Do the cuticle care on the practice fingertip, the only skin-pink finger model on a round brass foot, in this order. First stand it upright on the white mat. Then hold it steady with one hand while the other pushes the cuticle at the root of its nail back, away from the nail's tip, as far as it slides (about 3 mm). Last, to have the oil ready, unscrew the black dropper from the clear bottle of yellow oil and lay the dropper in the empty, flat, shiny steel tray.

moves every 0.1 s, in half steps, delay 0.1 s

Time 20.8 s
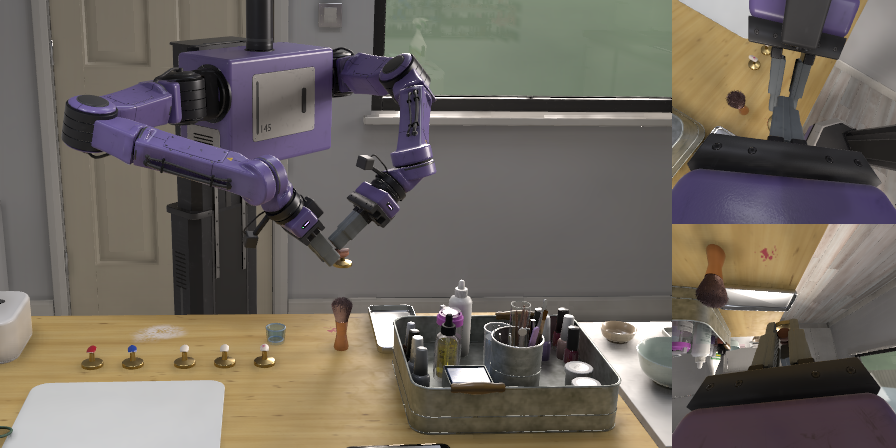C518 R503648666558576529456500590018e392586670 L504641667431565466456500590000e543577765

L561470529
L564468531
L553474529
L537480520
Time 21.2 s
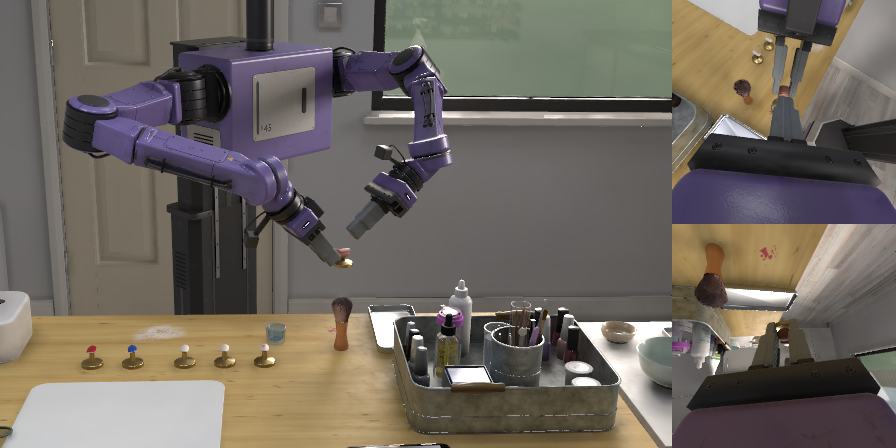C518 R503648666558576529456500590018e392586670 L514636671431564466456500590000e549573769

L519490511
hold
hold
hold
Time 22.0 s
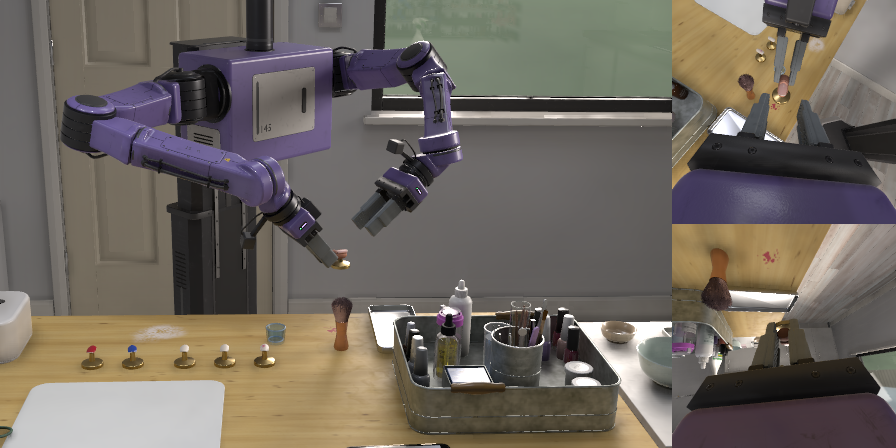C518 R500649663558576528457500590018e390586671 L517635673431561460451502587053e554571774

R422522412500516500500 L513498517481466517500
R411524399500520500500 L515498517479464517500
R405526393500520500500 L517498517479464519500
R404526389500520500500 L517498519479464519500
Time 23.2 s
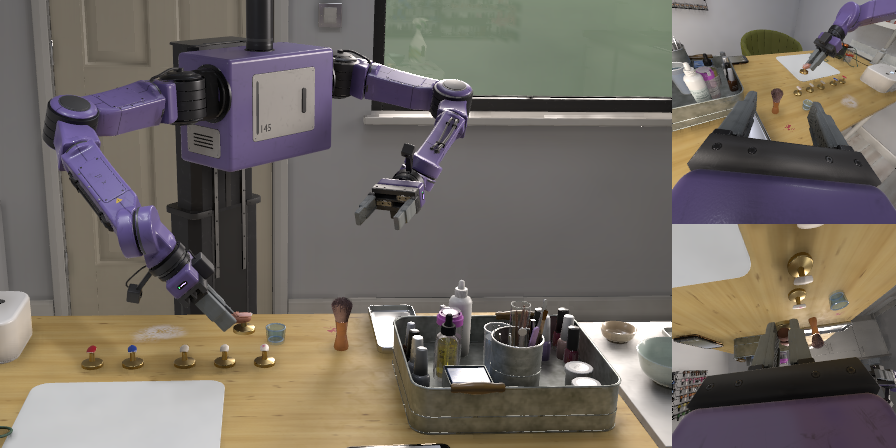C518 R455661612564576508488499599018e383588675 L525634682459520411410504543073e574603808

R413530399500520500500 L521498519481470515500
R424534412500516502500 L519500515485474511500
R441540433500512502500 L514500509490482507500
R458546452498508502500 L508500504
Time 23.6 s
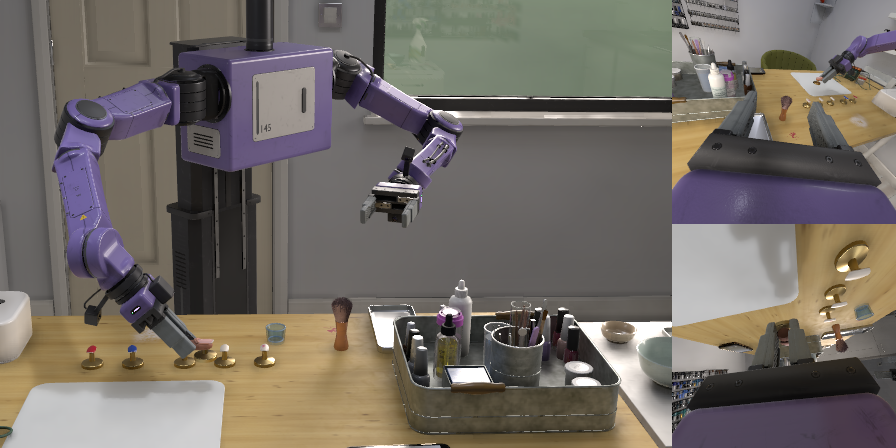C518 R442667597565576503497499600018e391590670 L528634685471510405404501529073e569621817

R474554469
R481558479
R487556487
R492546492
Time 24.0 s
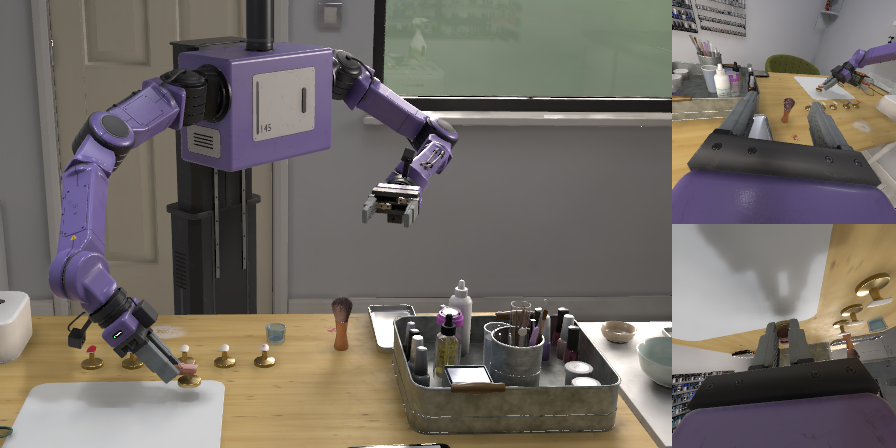C518 R438675592564577501499499600018e400596667 L529634685473509404404500527073e567623818

R496530496
R498514498500500500524
hold
hold
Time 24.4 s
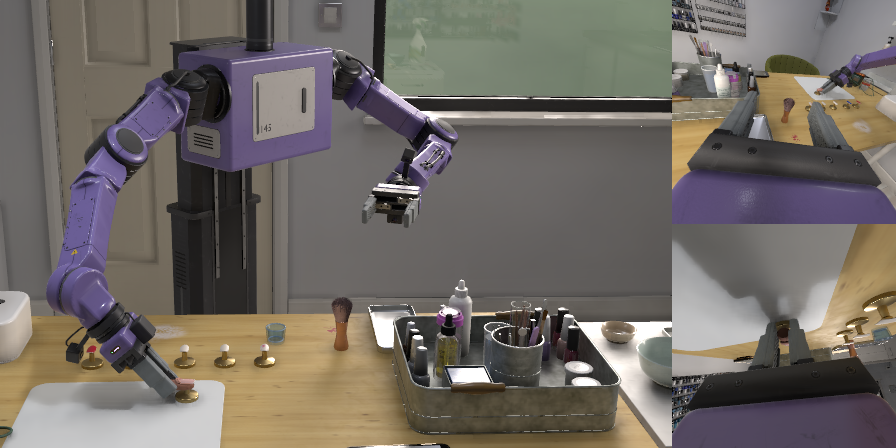C518 R438679592564577501499500600018e404600667 L529634685473509404404500527073e567623818

hold
hold
hold
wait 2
R498488500
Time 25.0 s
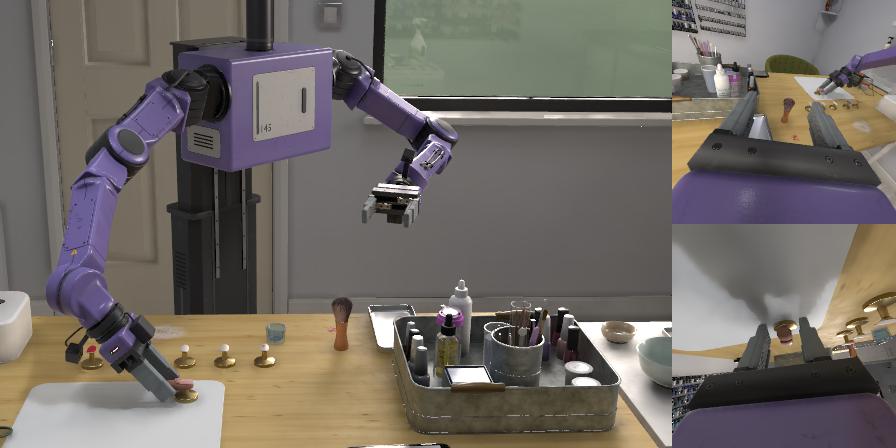C518 R438679592564577501499499600042e404600667 L529634685473509404404500527073e567623818

R494470500e474482505
R490440499
R488416501496496500493
R506408502484482503500
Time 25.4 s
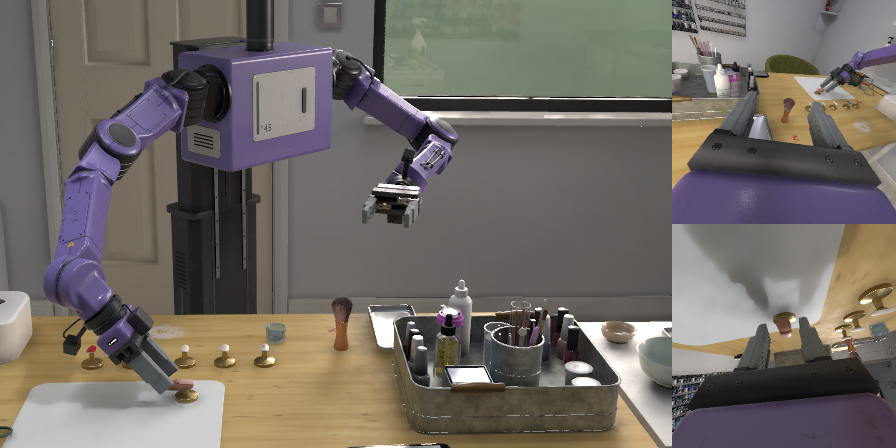C518 R437672591564577501499500600034e398595668 L529634685473509404404500527073e567623818

R530416506472466507500
R558436509457450510500
R578454510449438511500
R588466510443432511500
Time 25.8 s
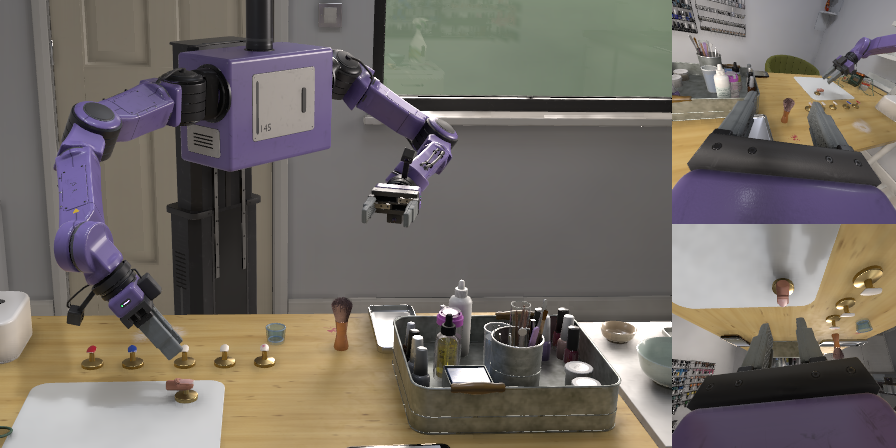C518 R443660593561580500476519595035e392589670 L529634685473509404404500527073e567623818

R594470509443430513500
R594472509441430513500
R594470509441430513500
R594470509441430513500
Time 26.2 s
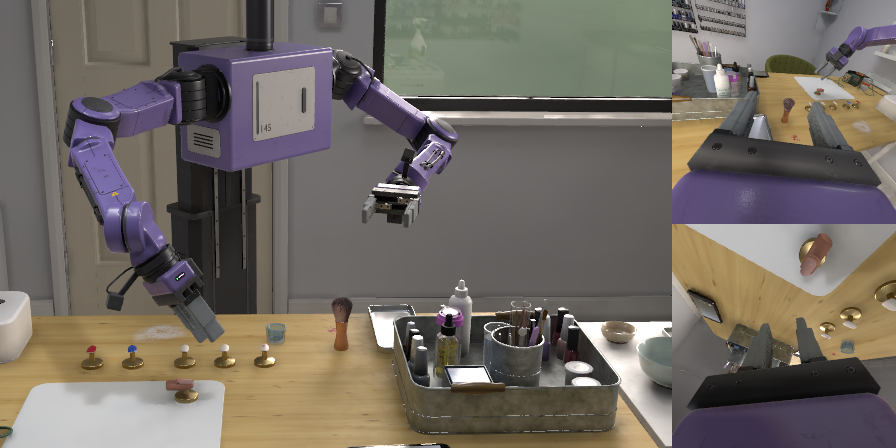C518 R458656594555583496440543568035e393587669 L529634685473509404404500527073e567623818

R594472509441430513500
R594472509441432511500
R596472509441432511500
R594470509441432513500
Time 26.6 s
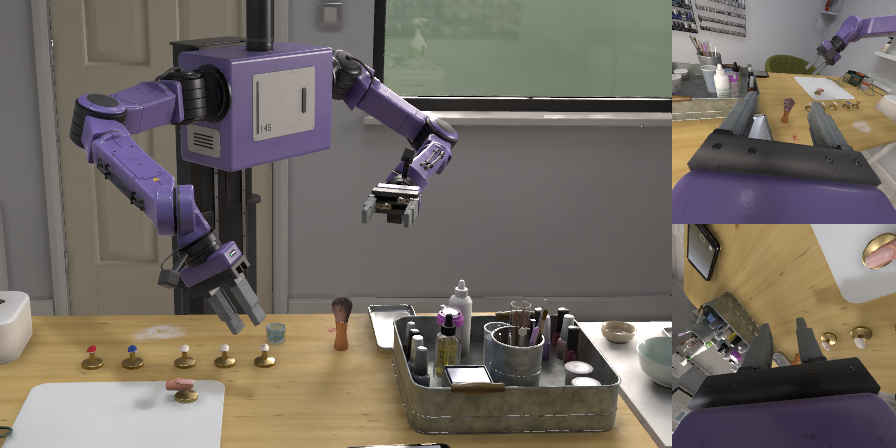C518 R473651595552585489419553524035e397585667 L529634685473509404404500527073e567623818

R596470509441430513500
R596470509441430513500
R596470509441430513500
R596470509441430513500
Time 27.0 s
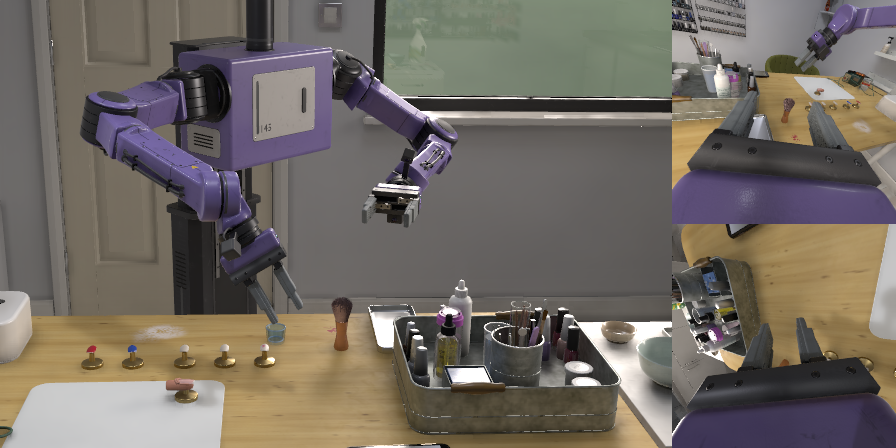C518 R489647597552584482415546474035e403583665 L529634685473509404404500527073e567623818

R596470509441432513500
R598470509441432511500
R600470509443432511500
R610474512445434511500
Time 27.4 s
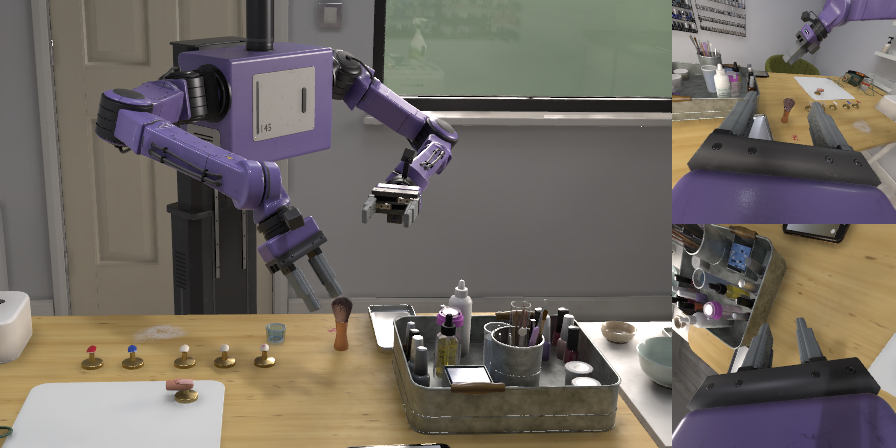C518 R504642598554581476432525431035e411582664 L529634685473509404404500527073e567623818

R620482512449440511500
R633494515462454508500
R639506515474470505500
R637518517486484503500
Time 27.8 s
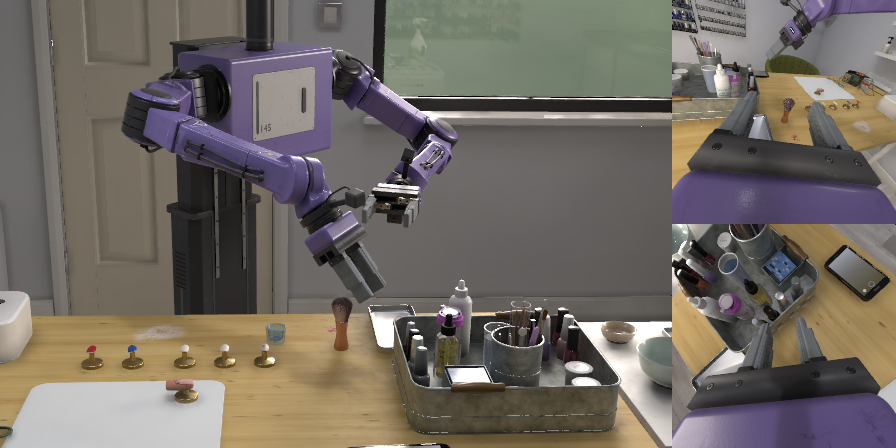C518 R525640600557577473454503411035e426582662 L529634685473509404404500527073e567623818

R625524516
R599522513
R570514510
R538508506
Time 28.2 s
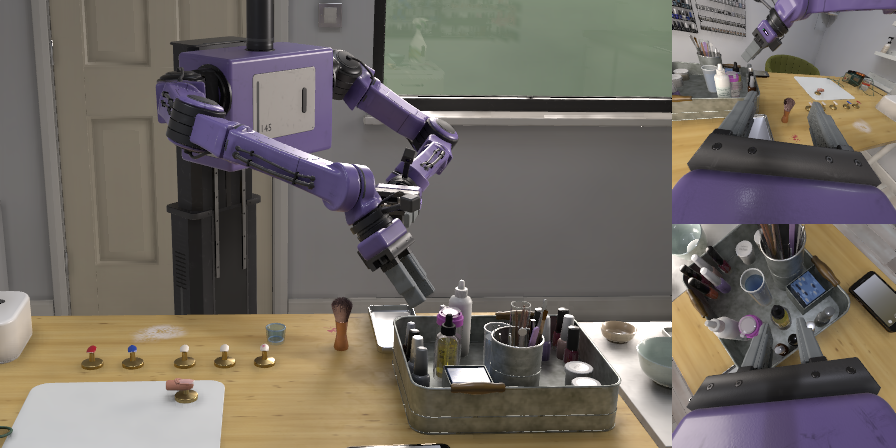C518 R542643602557577473457500410035e443585665 L529634685473509404404500527073e567623818

hold
hold
hold
hold
R506508498
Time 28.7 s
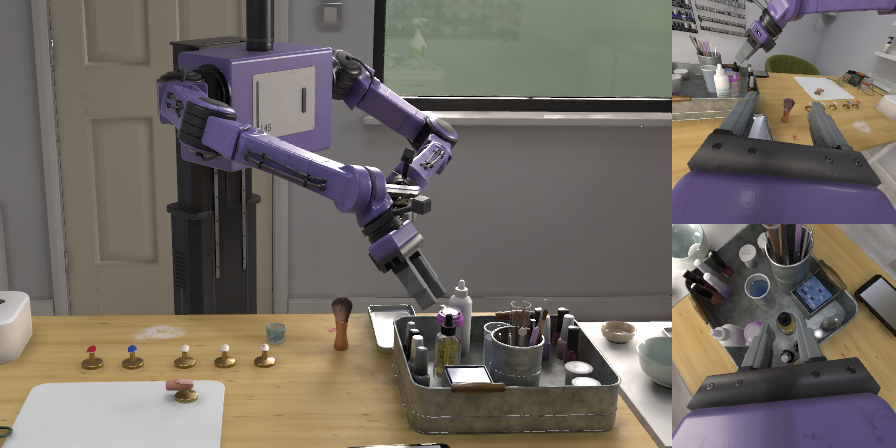C518 R544644603557577472457500410035e446586666 L529634685473509404404500527073e567623818

R510518497
R518530493
R522538491
R524544491
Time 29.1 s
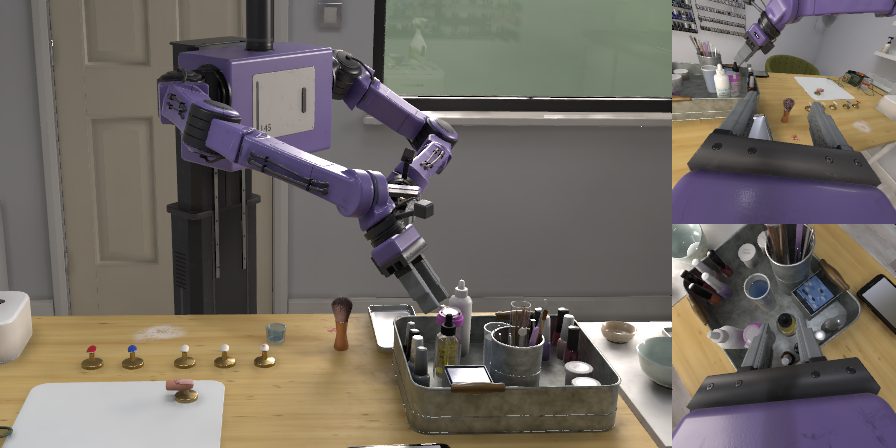C518 R546647602557577473457500410035e450589667 L529634685473509404404500527073e567623818

R523542489
R518534491
R514528493
R510518497
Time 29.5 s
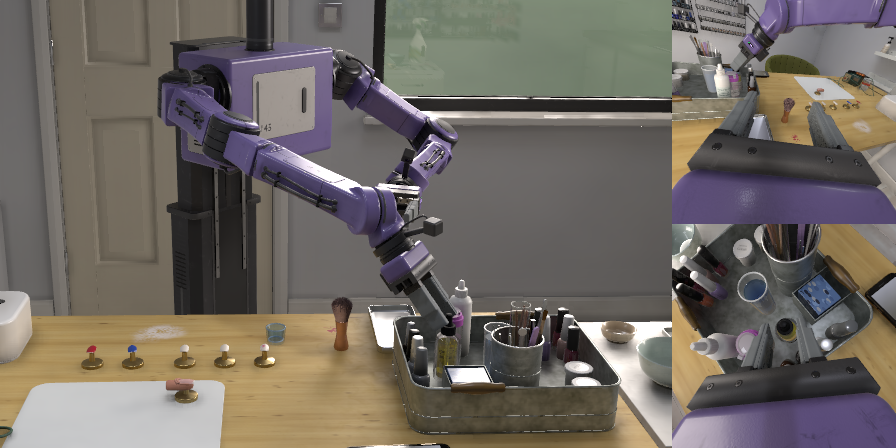C518 R550653601557577473457500410035e458594672 L529634685473509404404500527073e567623818

hold
hold
hold
hold
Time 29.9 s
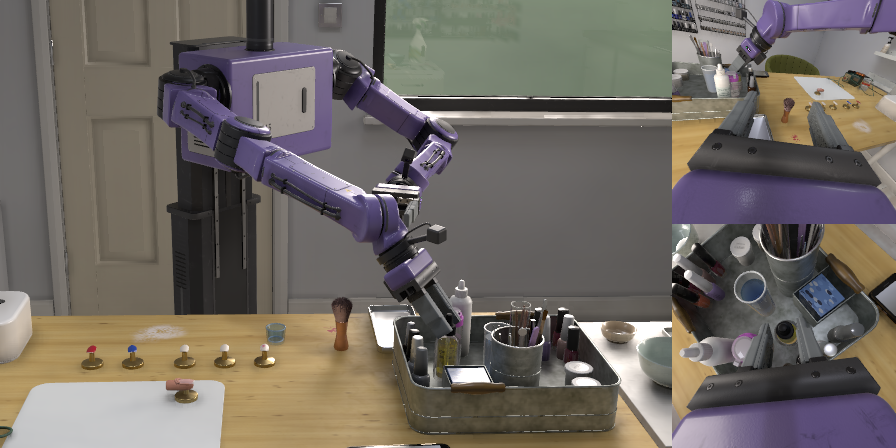C518 R551655600557577472457500410035e461596673 L529634685473509404404500527073e567623818

R500500500500500500465
hold
R500500500
hold
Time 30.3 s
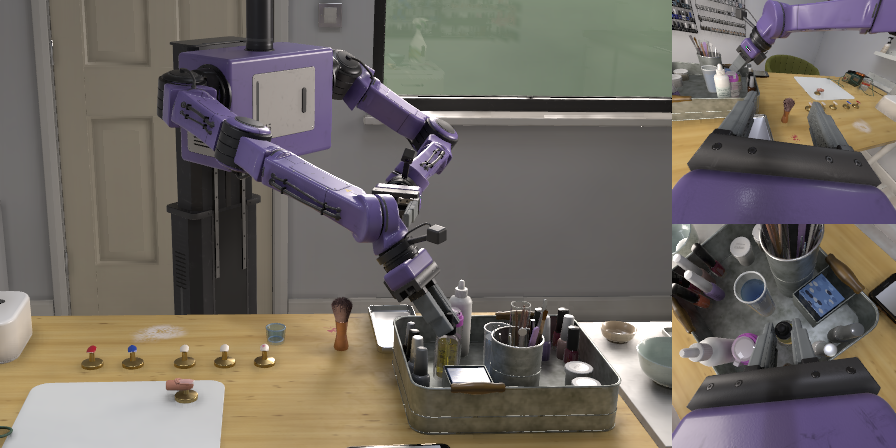C518 R551655600557577472457500410024e461596674 L529634685473509404404500527073e567623818

hold
hold
R500486500
R500470500
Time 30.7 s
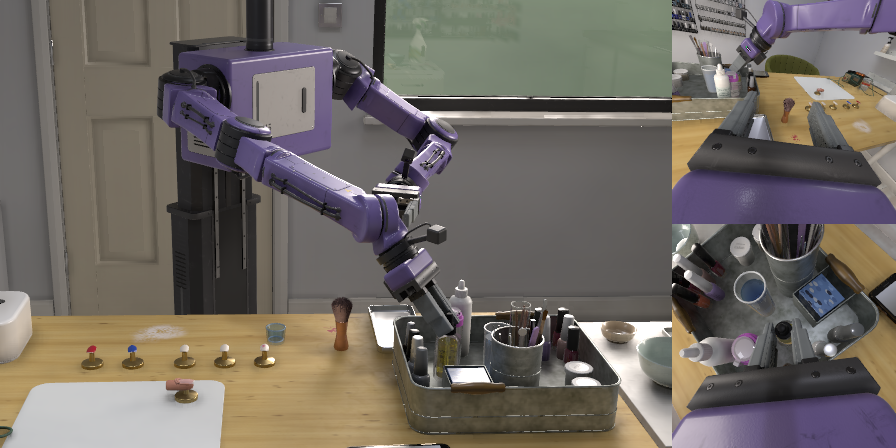C518 R551655600557577473457500410024e461596673 L529634685473509404404500527073e567623818

R500438498
R500410500
R500384502
R498374506
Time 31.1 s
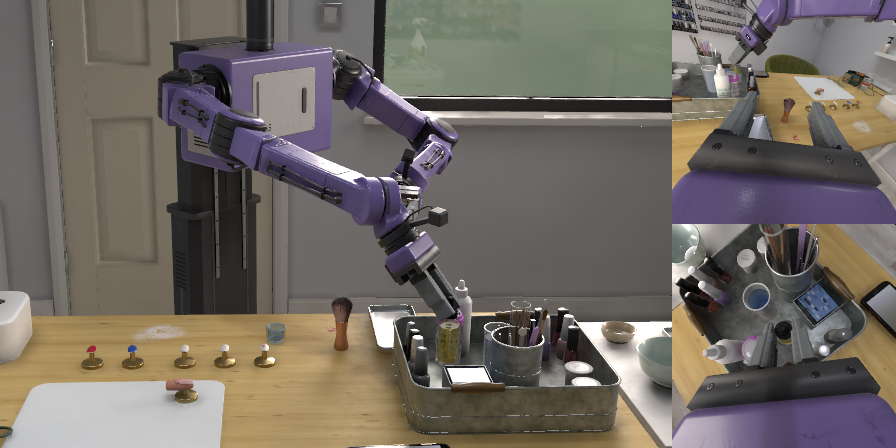C518 R551643600557577472457500410024e457589671 L529634685473509404404500527073e567623818

R491376520
R480392541
R462426572
R447464603
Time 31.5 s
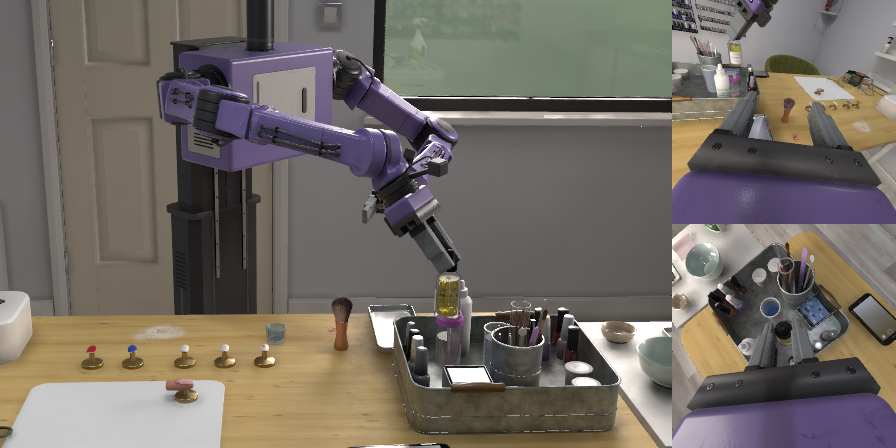C518 R549625605557577472456500410024e447577667 L529634685473509404404500527073e567623818

R438494625
R435506637e378474488
R435510639
R437510639 L500500500
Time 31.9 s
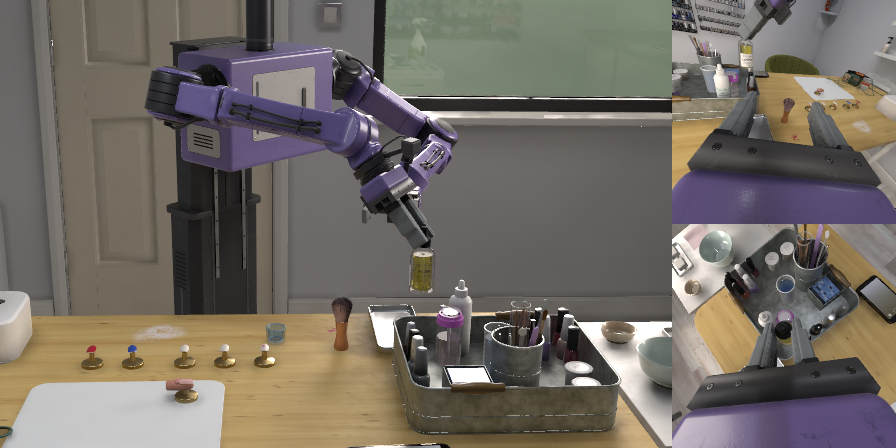C518 R538625625558577472456500410024e427571664 L529634685473509404404500527073e567623818

R435510637500498500500 L497504490
R437510635 L491510474
R439510629 L483518445
R446510617 L476526421
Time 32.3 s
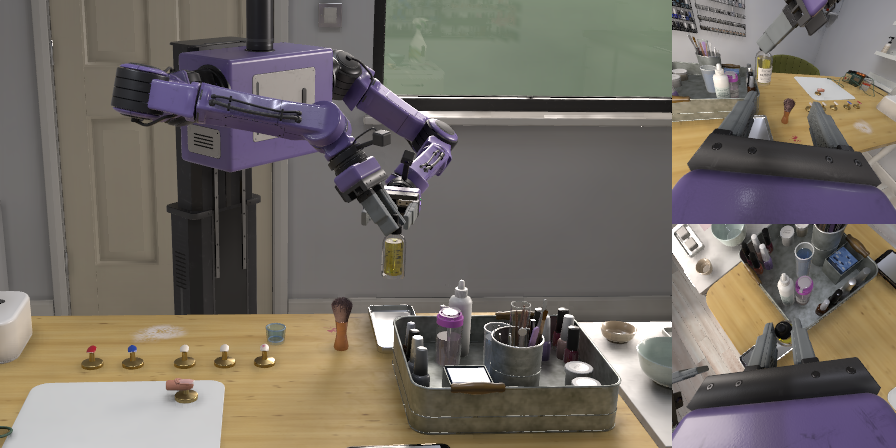C518 R528626646558576472457499410024e414570665 L528635681473509404404500527073e566624814

R455510592 L475526409
R469506564502500500500 L473524408
R482504537 L474516413
L476512419
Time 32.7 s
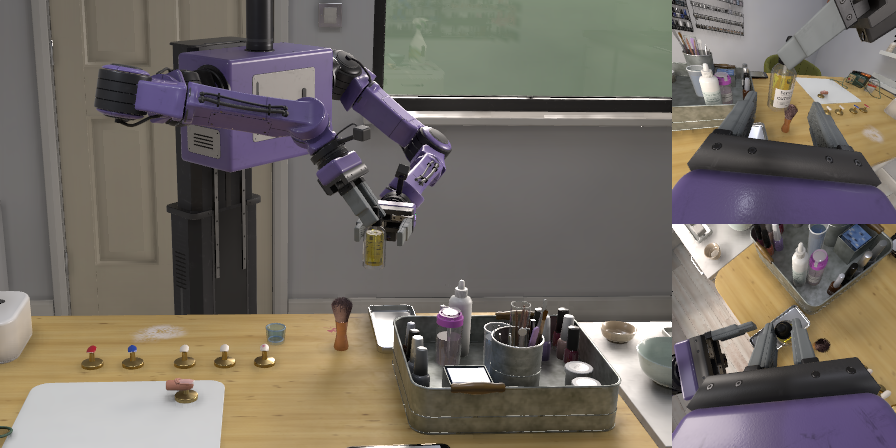C518 R522627658558577472457500410024e408571666 L524639667473509404404500528073e560627800

R498500508 L479506431
L485504447
L490502467
hold
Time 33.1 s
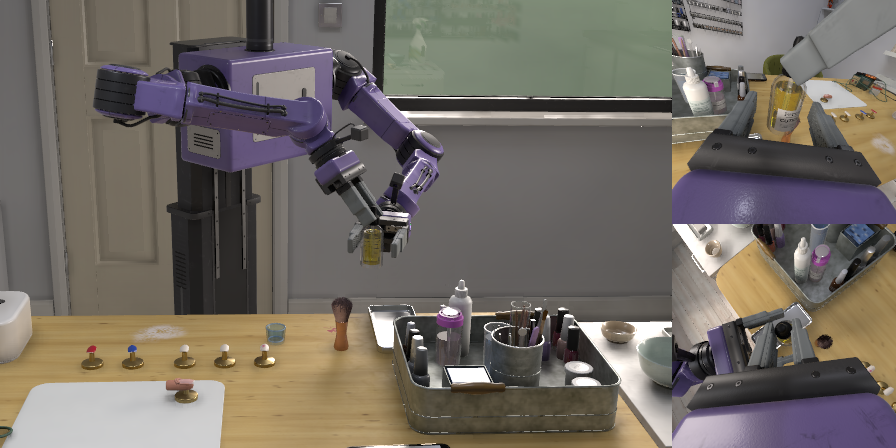C518 R522627659558577472457500410024e408571666 L521640657473509404404500527073e555626791

hold
hold
hold
L500500500500500500460
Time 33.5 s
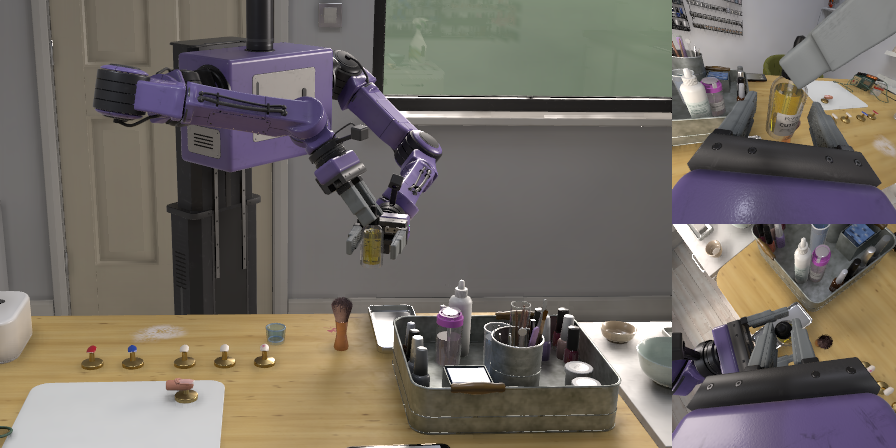C518 R522627659558577472457500410024e408571666 L521640656473509404404500527073e554626790

L500500500500500500460
L500500500500500500460
L500500500500500500490
L500500500500500500490
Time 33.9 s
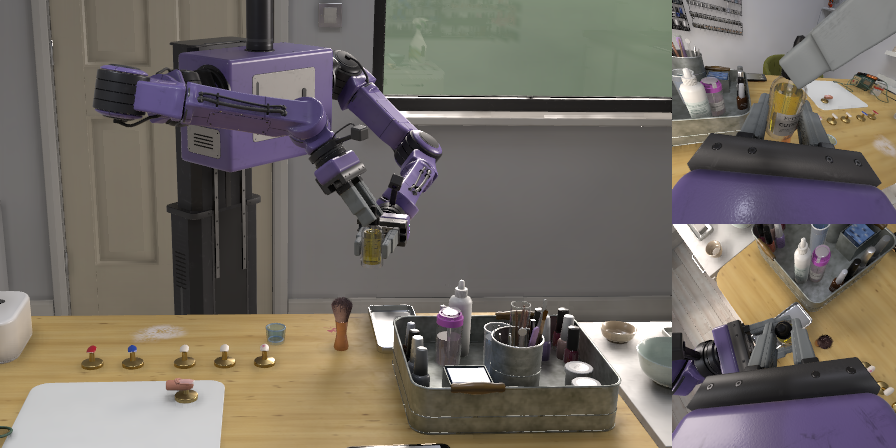C518 R522627659558577472457500410024e408571666 L520640656473509404404500527041e554626790

L500500500500500500490
hold
hold
hold
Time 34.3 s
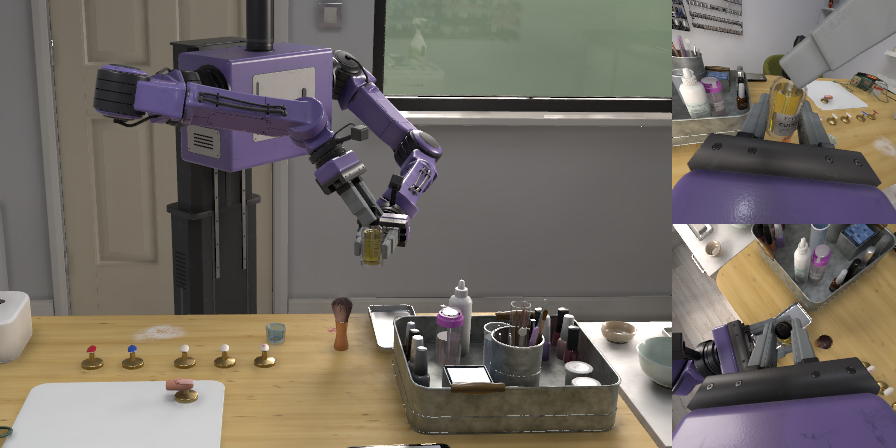C518 R522627659558577472457500410024e408571666 L521641656473509404404500527042e554626790

hold
R500500502500500500511
hold
hold
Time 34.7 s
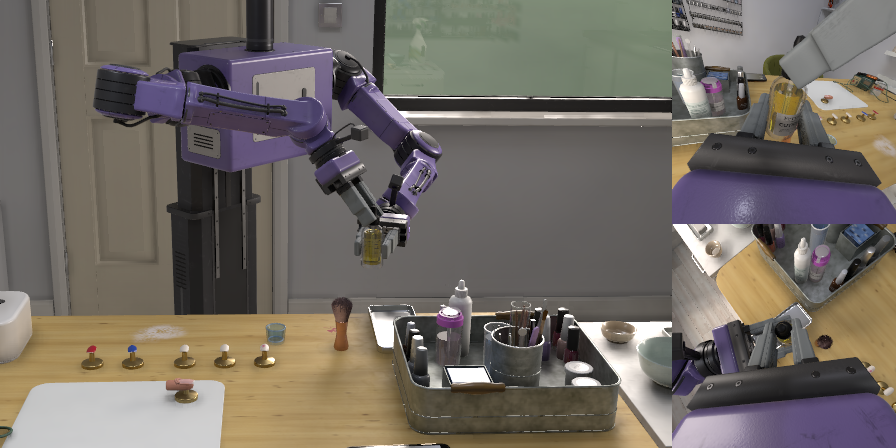C518 R522627659558577472457500410035e408571666 L521641656473509404404500527041e554626790

hold
R500498500514516503500
R498498500542548506500
R498498500564578509500
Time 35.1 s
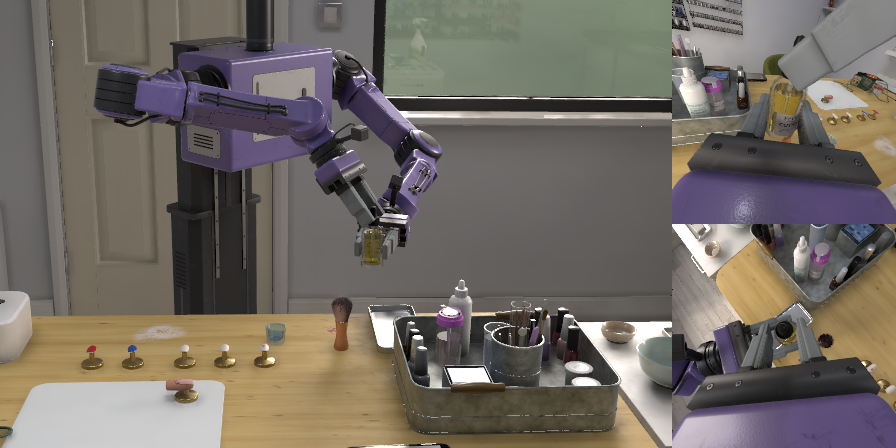C518 R522627659555579473449506414035e409570665 L520641656473509404404500527041e554626790

R500498502575598514500
R500498502573610518500
R500498504569616520500 L500498502
R498500504561620523500
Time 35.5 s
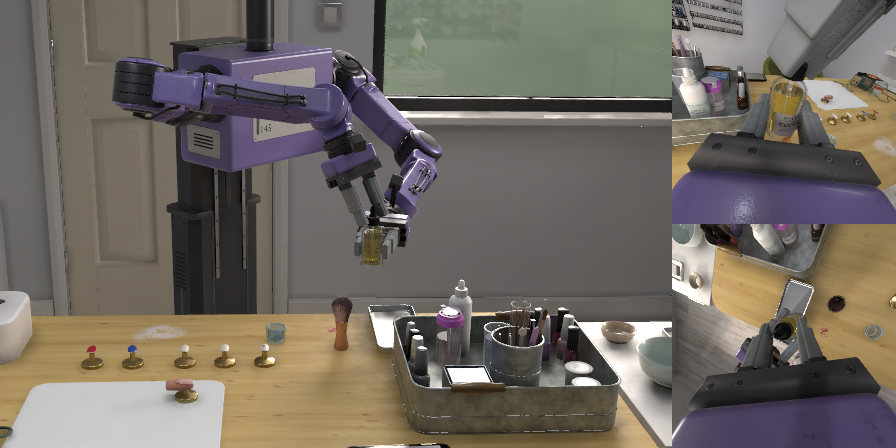C518 R522627659534592483411526463035e419567665 L521641656473509404404500527041e554626790

R498500504553622527500
R498500502544622532500
R500500502538624536500
R500500502530626532500
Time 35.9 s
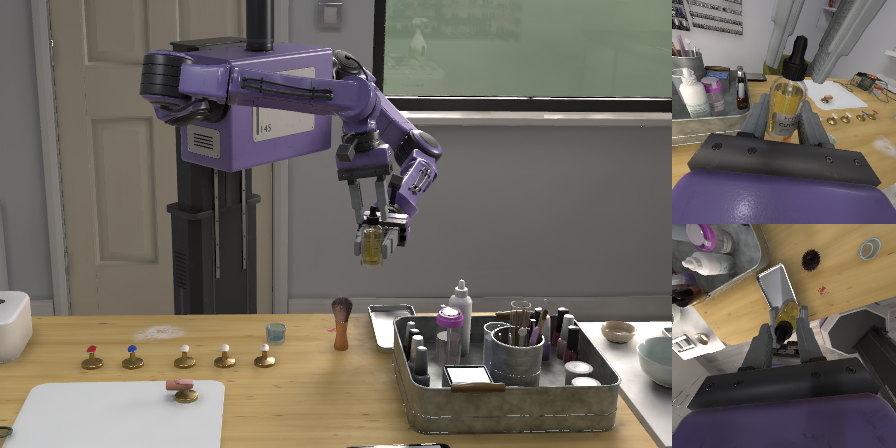C518 R521627659510599495407511534035e432564666 L520640656473509404404500527041e554626790

R500500502519626519500
R498500502508626508500
R498502502502626502500
R498502502500628502500e500514496
